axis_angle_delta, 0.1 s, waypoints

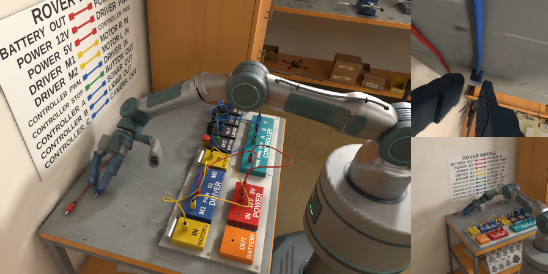R 797 210 26, 9 87 -48, -99 11 1, 20. Base. Camera 391 710 726, 16 -75 -65, -97 -25 5

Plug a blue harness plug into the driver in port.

position: 0.0 0.2 -0.4; rotation: -0.93 0.14 0.35 0.6
base: 0.1 0.0 0.0
